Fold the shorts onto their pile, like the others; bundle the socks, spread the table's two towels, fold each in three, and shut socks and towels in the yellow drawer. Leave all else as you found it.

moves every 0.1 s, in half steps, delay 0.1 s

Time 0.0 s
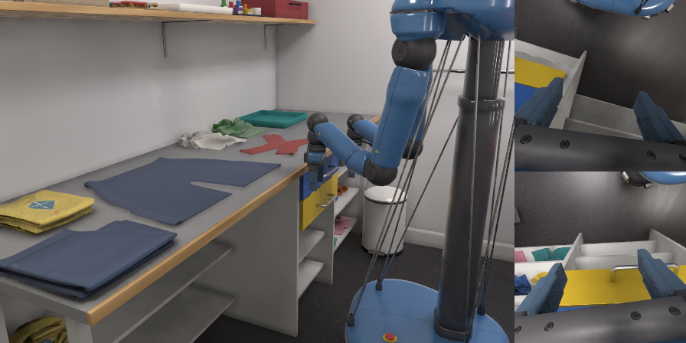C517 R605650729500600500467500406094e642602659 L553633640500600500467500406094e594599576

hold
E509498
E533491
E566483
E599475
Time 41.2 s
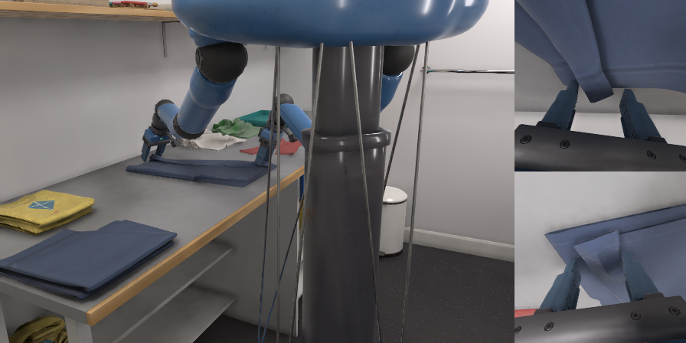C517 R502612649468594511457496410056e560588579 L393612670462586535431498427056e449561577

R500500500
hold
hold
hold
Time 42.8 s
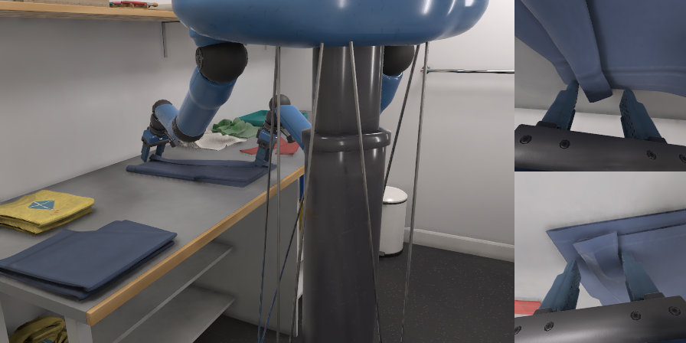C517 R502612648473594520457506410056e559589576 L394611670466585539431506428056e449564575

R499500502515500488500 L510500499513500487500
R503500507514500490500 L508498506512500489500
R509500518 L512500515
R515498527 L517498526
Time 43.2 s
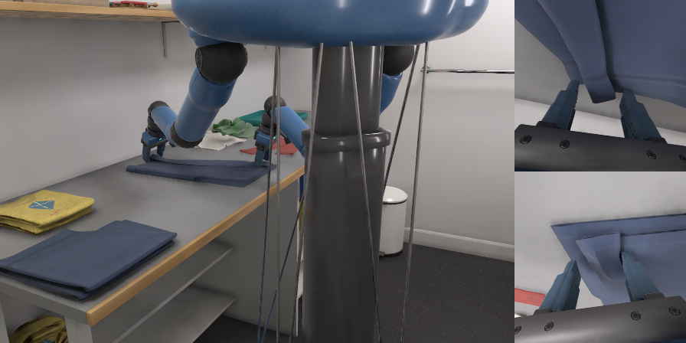C517 R502612650479594528458517411056e558590575 L396611671473585546432517428056e448566573

R517498533 L519498529
R517498533 L517498528
R516496530506502499500 L519496529505500496500
R516492530509500497500 L520490531509500494500
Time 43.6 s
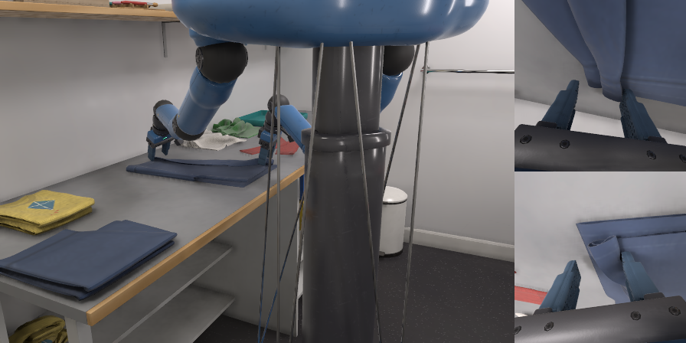C517 R506612657479593529458518411056e559588578 L400611678474584547432519429056e449560577

R516488530512500496500 L520488528512500493500
R516486530514500497500 L520486528516500491500
R515484527514500497500 L518482527517498490500
R514480526515498496500 L519478522515498488500
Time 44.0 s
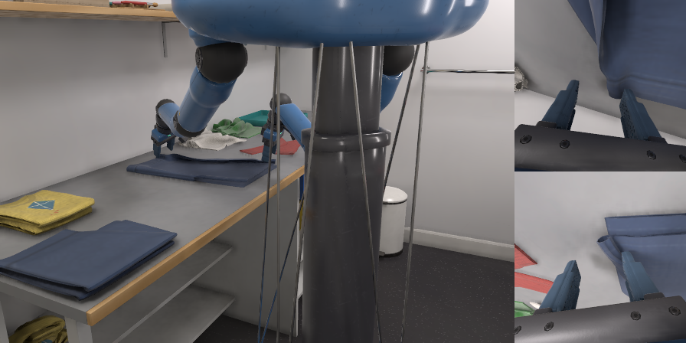C517 R510609664481591538458528413056e559588579 L404608684478581555435530431056e450559578

R510474524514498500500 L518476512513500492500
R508472520511498505500 L514476500508500496500
R508470517509496508500 L516472494
R504468515505496511500 L518472491
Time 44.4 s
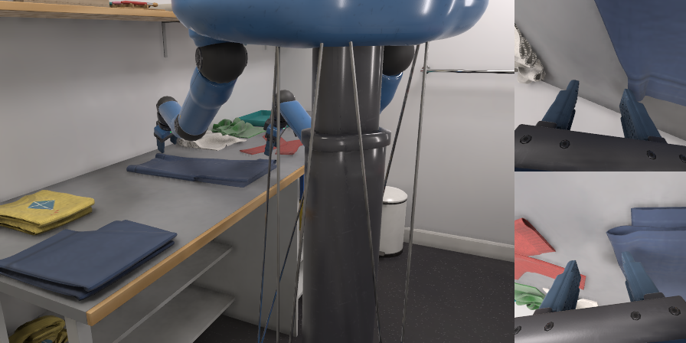C517 R511604668479587545459534415056e560588580 L407603685482578560436537432056e451562577

R504468512503496509500 L519472489
R503468509504496508500 L519474489
R501470506504496508500 L521474490
R499472504504498508500 L521476490
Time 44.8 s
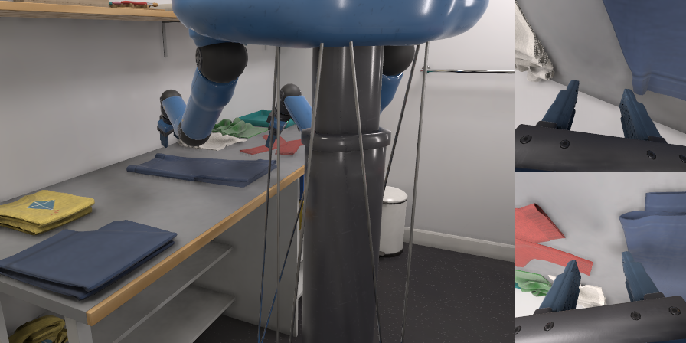C517 R512597671471583547460534415056e562587582 L413597683482578560436537433056e454566575

R501476503503498507500 L516480491
R500482500501498506500 L512484493
R500490500
L503498499
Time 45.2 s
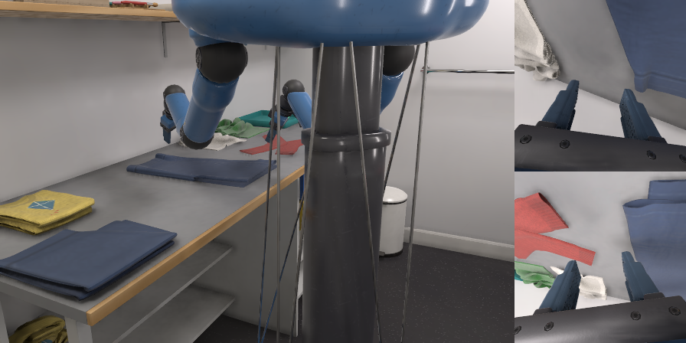C517 R512593671467582548459534415056e562587583 L415593681482578560436537432056e455568574

hold
hold
B500498503
B500492510
B501483521
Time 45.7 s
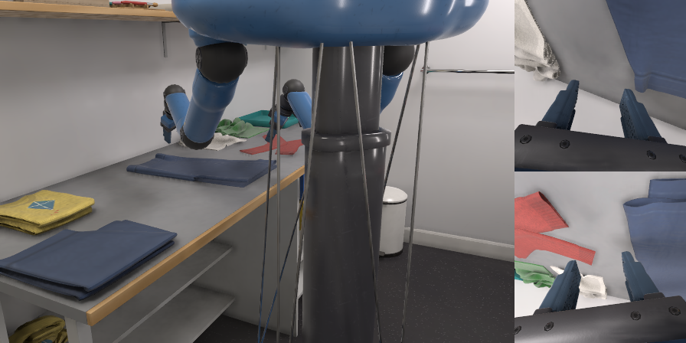C517 R512593671467582548460534415056e562587583 L415594680481578560437537432056e455568573

B502474533
B502465543
B503458552
B504452560
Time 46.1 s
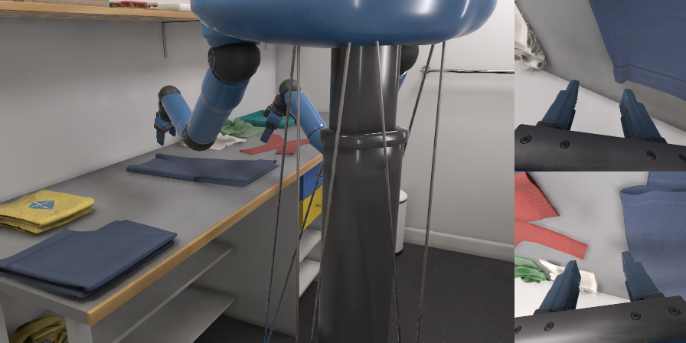C517 R505593672462582544470534411056e566587591 L408594670475578558445537426056e461568567

B505447566
B506443571
B507441575
B507439577
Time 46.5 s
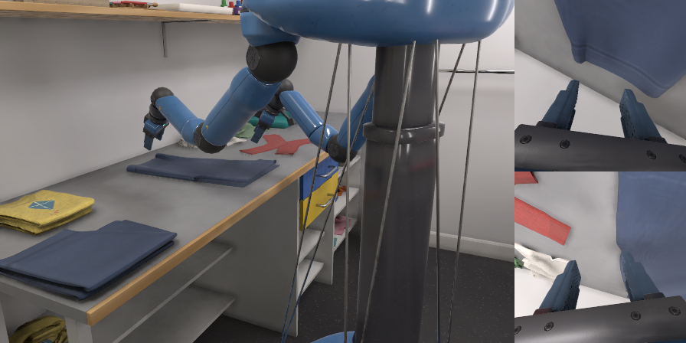C517 R493593671454582535489534407056e569587605 L398593649463578551461537416056e471568560

B507439577
B507440576
B506442573
B505446568
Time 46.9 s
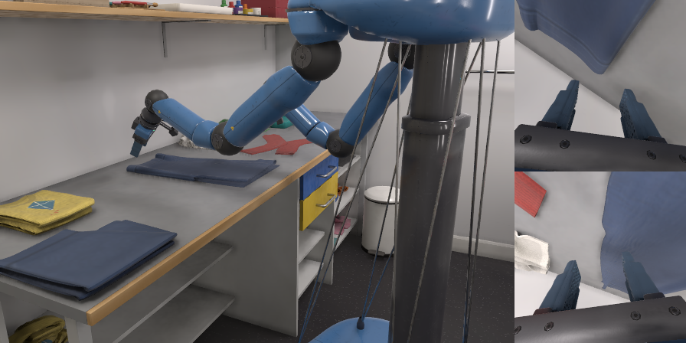C517 R480593667447582523511534407056e569587621 L392593624452578541482537409056e485568554

B504451561
B504458554
B503465545
B502472535
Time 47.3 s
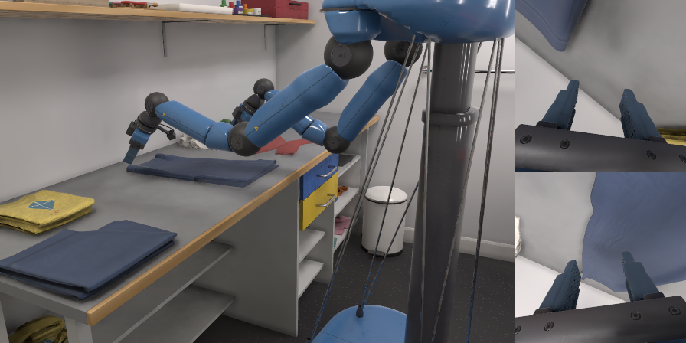C517 R470593663444581513528534410056e567587632 L392593604446578532499537407056e495568552

B501480524
B500490514
hold
hold
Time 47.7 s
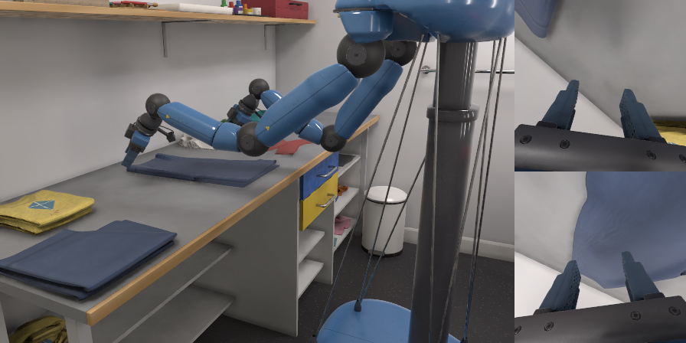C517 R467593660443582509534534412056e566587635 L393593597444578528505537407056e498568551

hold
hold
hold
R501500504502498498500 L507500503496506499500 B500500500
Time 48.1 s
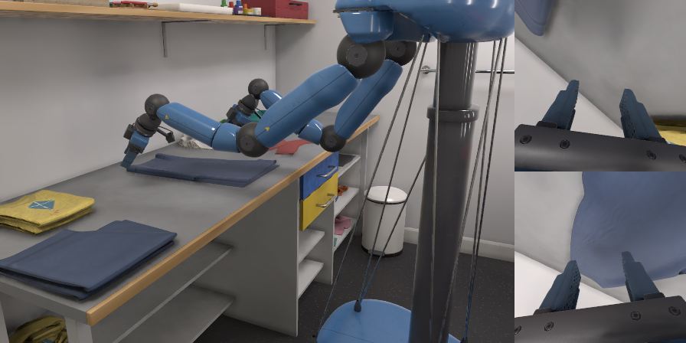C517 R467593660443582510533534412056e566587635 L393594596444578528505537407056e498568551

R500500502501496496500 L513502504489512498500
R498498502503494493500 L519504505485520496500
R497500505505490491500 L524506508481526497500
R497502507504490489500 L526506510481528495500
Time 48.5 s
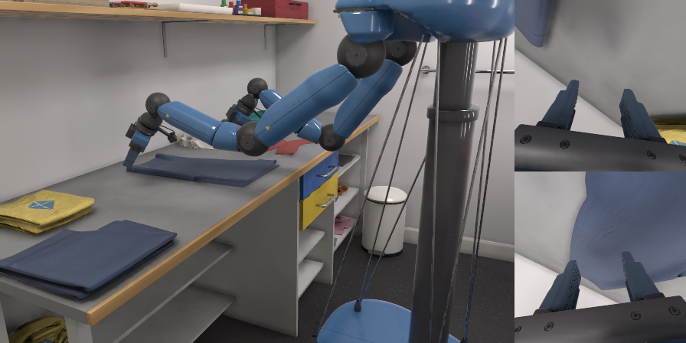C517 R467593660446584509538534414056e563585636 L396594597449581528494529404056e498567552

R497502507504490489500 L526506510481528495500
R497500505505490491500 L526504510481530495500
R499502504503490491500 L526504512481530495500
R499500504503490491500 L526504512483530497500
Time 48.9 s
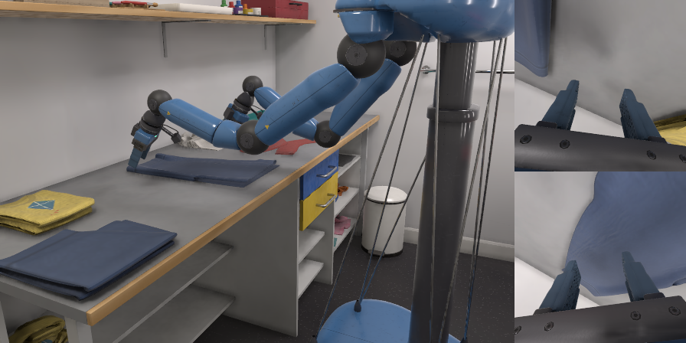C517 R466593662452587508547533418056e560582637 L402596599457587526474515405056e497566554

R497502505503490491500 L528504511483530497500
R497504505503492491500 L528504511483532497500
R497504505502492489500 L526504512485532496500
R498504502502490489500 L527506514485532494500
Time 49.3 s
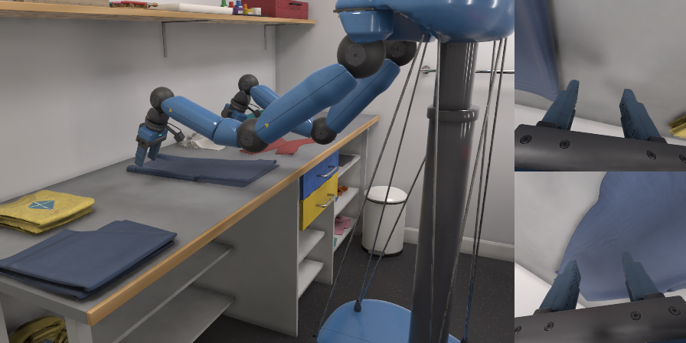C517 R465594663457590506555531423056e556579638 L408597602465591524452504413056e498566556

R498502502503490491500 L527504514485532496500
R498504502503492491500 L527502514487532498500
R499504504503492491500 L527502514487532496500
R496504503501490492500 L525502516487532496500
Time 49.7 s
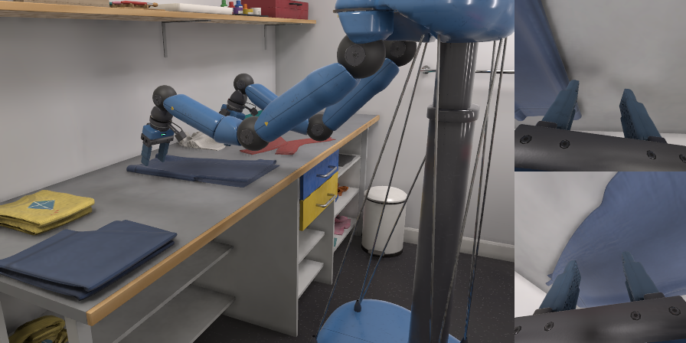C517 R465595663464593505563528427056e553577639 L414598605473594521432497427056e498564558

R496506503501490492500 L525502516487532498500
R498506502501492492500 L525504516489532498500
R498504502501492492500 L525504516489534498500
R498506502501492492500 L525502516489534498500
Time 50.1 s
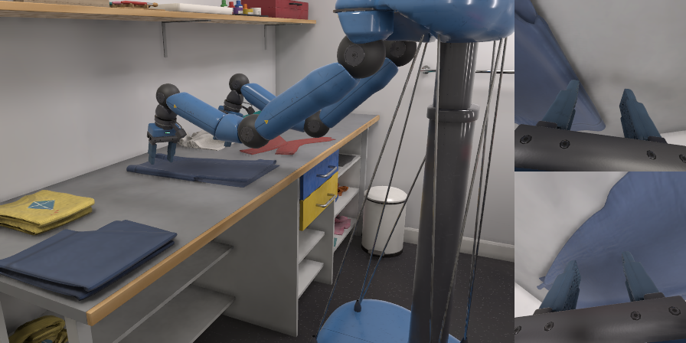C517 R464597664470595503569524432056e551574640 L419599609480596519416492447056e499563561

R498506502501492492500 L525502516491534497500
R498508502501492492500 L523504516492534499500
R498508500501492494500 L523504518492534499500
R498508500501492494500 L524504520492534499500
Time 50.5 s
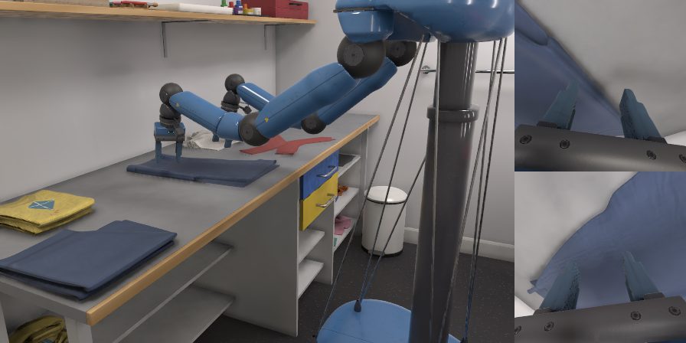C517 R464598664476597501575520437056e548571641 L424600612485598516405490471056e500563563

R498508500499492492500 L522504521494534499500
R500510500499492492500 L521504519494534499500
R500510502501492492506 L522504521494534501507
R500514502500490490500 L521508519494534501500
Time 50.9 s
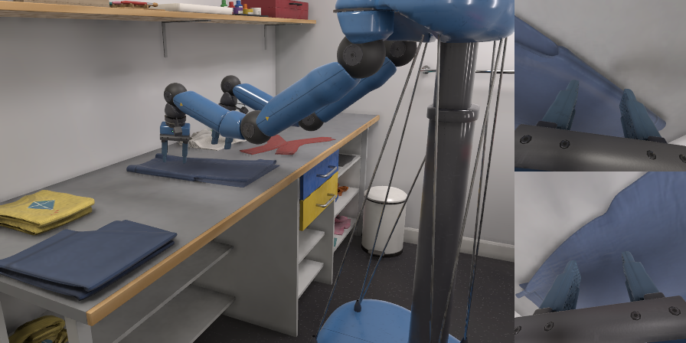C517 R463601665481598500580515442056e546568642 L429601617490598514401490498056e501562566

R500520502500490488513 L523514516492534499513
R500526502500490488500 L526524512489532496500
R502528502502490487506 L528530509487532494513
R502530502502490487500 L529534505487532494500
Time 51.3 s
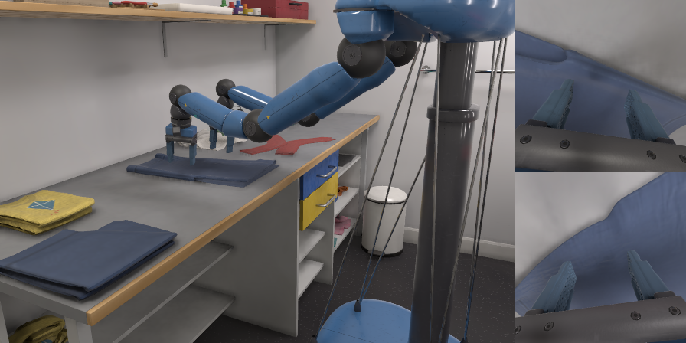C517 R463606665491600498585507448075e543564642 L435605620494599510403492524075e502561569

R504532501502490487503 L529536503487530494503
R506528501502492489500 L524530500489524496500
R504518499503496493500 L518518499491516497500
R502508500 L510510500495508497500
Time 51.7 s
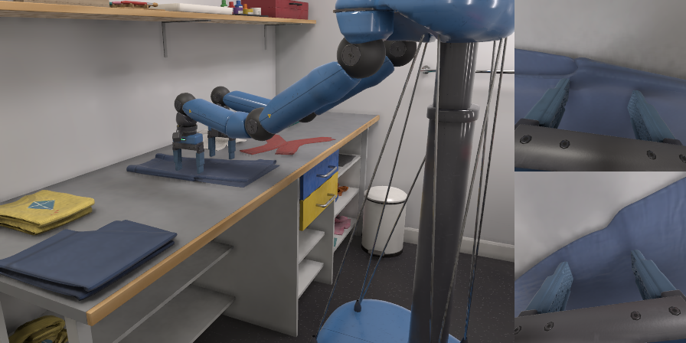C517 R464612666499600500589500454078e541561642 L440612620499600501410499544078e504561571

R502502500
hold
hold
hold
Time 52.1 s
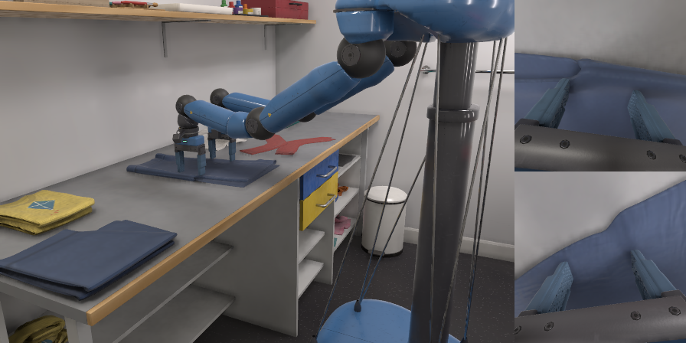C517 R464613665500600500589500454078e541561642 L441613621500600500411500546078e504561572

hold
hold
R498498500 L500498502
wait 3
R500506500 L500506500
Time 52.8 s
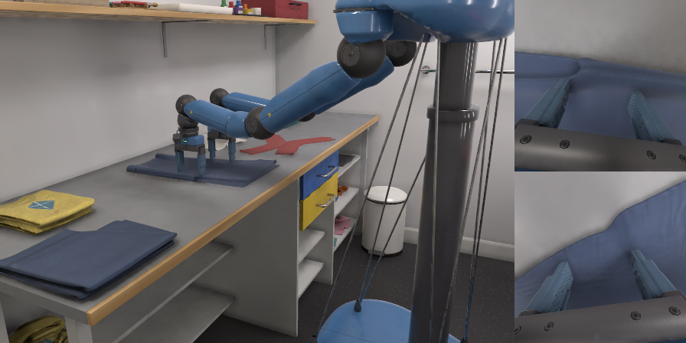C517 R464613666500600500589500454078e540560642 L441613621500600500411500546078e503560572

R500514500 L500514500
R502516500 L500516500
R502514500 L500514500
R500508500 L502508498
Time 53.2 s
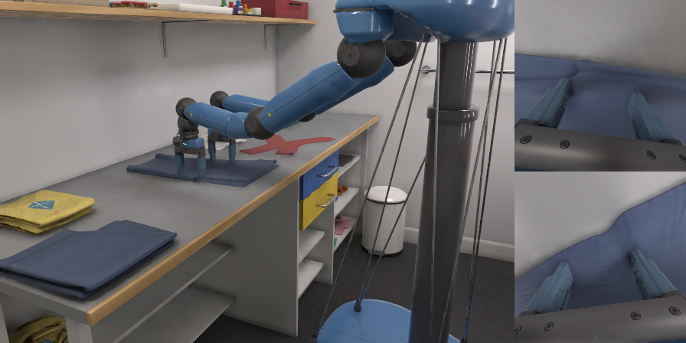C517 R464616666500600500589500454078e541561642 L441616621500600500411500546078e503560572

hold
hold
L500502500
hold
hold
R500504500
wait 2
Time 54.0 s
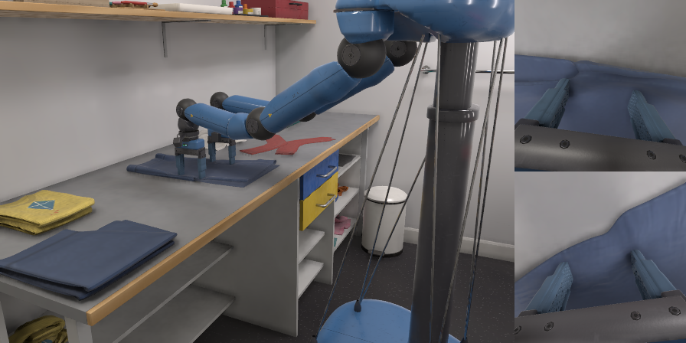C517 R464616666500600500589500454078e541561642 L441616621500600500411500546079e504561571

R500504500500500500490 L500502500500502500490
R500504500500500500490 L500502500500502500490
R500504500500500500490 L500502500500500500490
hold
L500502500500500500503
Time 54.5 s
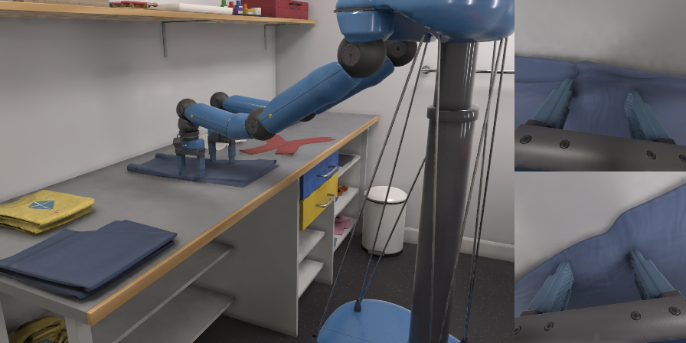C517 R464616666500600500589500454069e541561642 L441616621500600500411500546069e504561571

R500504500500500500503
hold
R502504500500500500491 L500502500500500500495
hold
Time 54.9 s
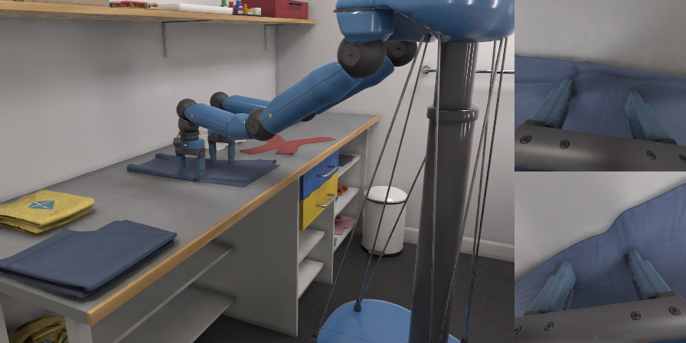C517 R464616666500600500589500454071e541561642 L441616621500600500411500546072e504561571

R500502500 L500500500
hold
hold
hold
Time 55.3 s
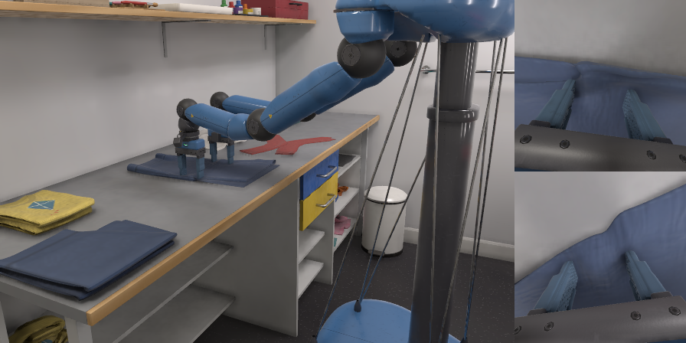C517 R464616666500600500589500454063e541561642 L441616621500600500411500546064e504561571

R500504500500500500494 L498502500500500500493
hold
hold
L500502500
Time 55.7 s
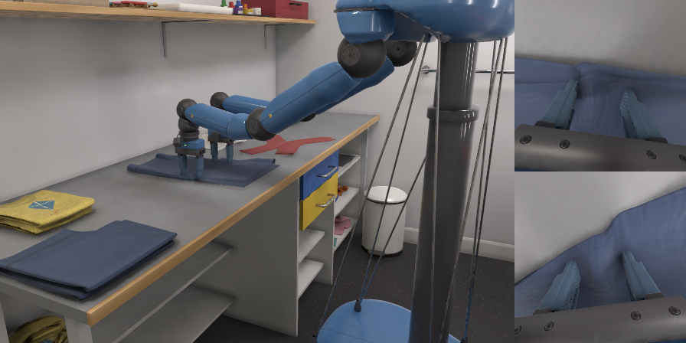C517 R464616666500600500589500454057e541561642 L441616621500600500411499547057e504561571

R500504500500500500493 L500502500500498498493
hold
L500500500500500500500
hold
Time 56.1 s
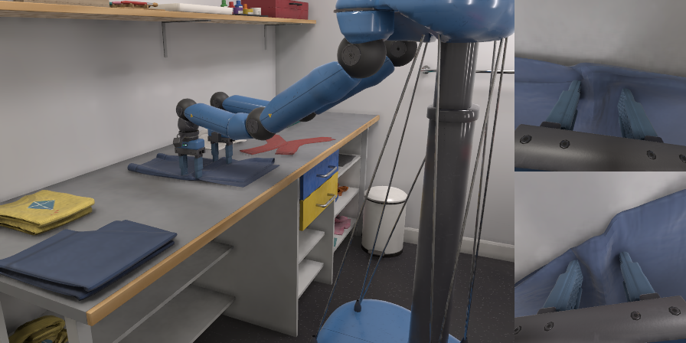C517 R464616666500600500589500454051e541561642 L441616621500600500411500546051e504561571

R500502500500500500493 L500502500498500500493
R500504500
L500502500500500500500
L500502500
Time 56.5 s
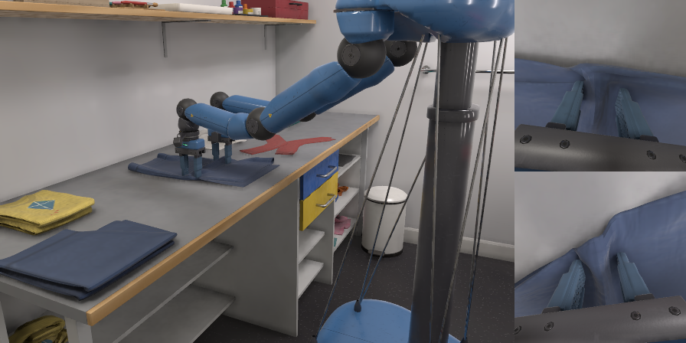C517 R464616666500600500589500454044e541561642 L441616621500600500411500546044e504561571

R502504500500500500493 L500502500500500500494
hold
R500502500
hold
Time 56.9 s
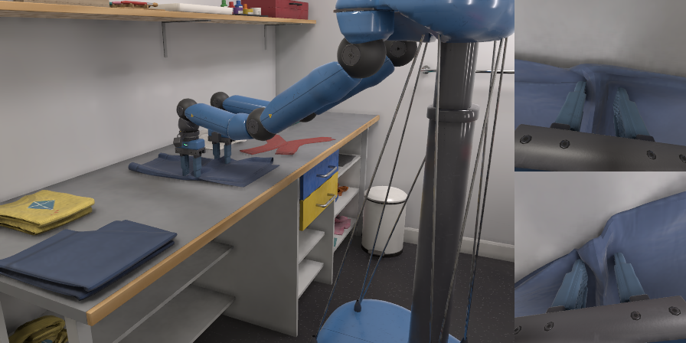C517 R464616665499600500589500454037e541561642 L441616621500600500411500546038e504561571

R500504500500500498494 L500502500500500500492
hold
hold
hold
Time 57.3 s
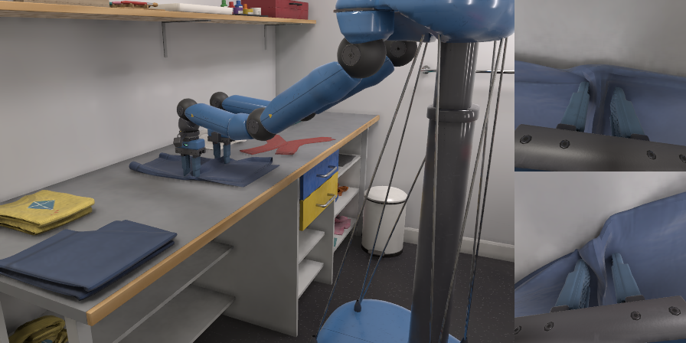C517 R464616665500600500589500454032e540560642 L441616621499600500411500546031e504561571

R500504502500500500492 L500502500500500498494
hold
R502502500
hold
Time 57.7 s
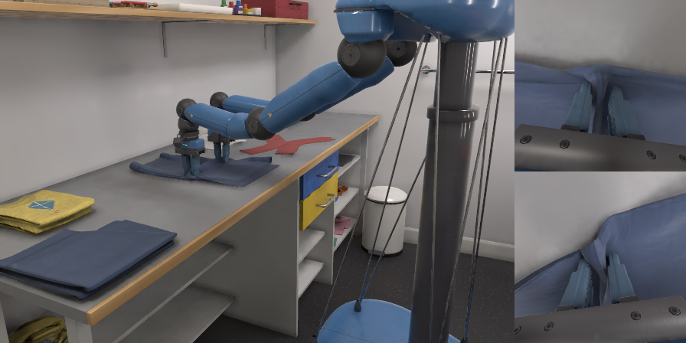C517 R464616666500600500589500454024e540560642 L441616621500600500411500546025e504561572

R500504500500500500494 L500502500500500500493
hold
hold
hold
R500504500500500500492 L500502500500500500493
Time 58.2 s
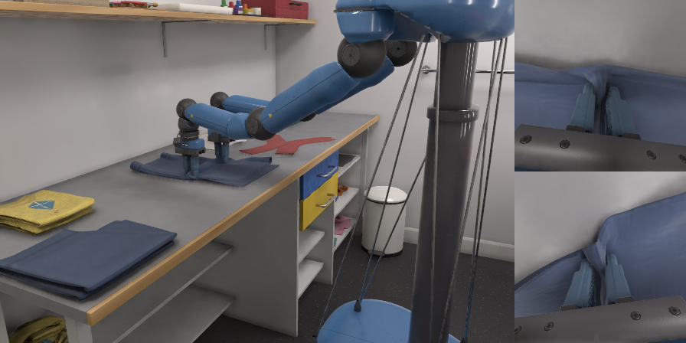C517 R464616666500600500589500454019e540560642 L441616621500600500411500546019e504561571

hold
R502504500
hold
R502504500500500498496 L500502500500500500495
hold
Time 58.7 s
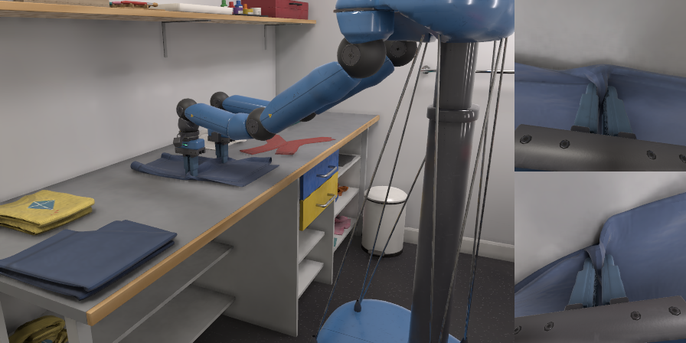C517 R464616666500600500589500454007e540560642 L441616621500600500411500546007e504561571

hold
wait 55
R500502498 L500500498
R499498496 L499498496
R497494492 L497496494
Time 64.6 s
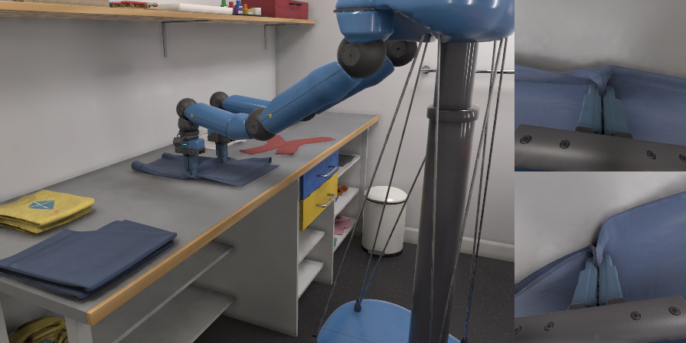C517 R464616665500600500589500454006e540560642 L441615621500600500411499546007e504561571

R494492489 L496492490
R493492485 L494492489
R493494485500500500513 L494494487500500500513
R496494490 L496494490
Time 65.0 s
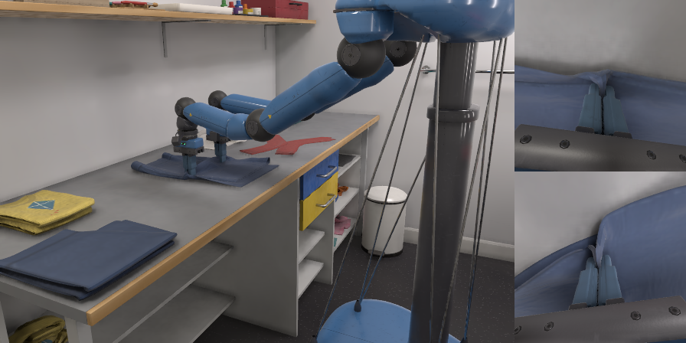C517 R463614663500600500589500454006e539559641 L440614618500600500411500546007e503562570

R499494496500500502536 L497496494500500500536
R500496498 L498496498
R500496500500500500540 L500494500500500500540
R500494500500500500538 L502494500500500500534
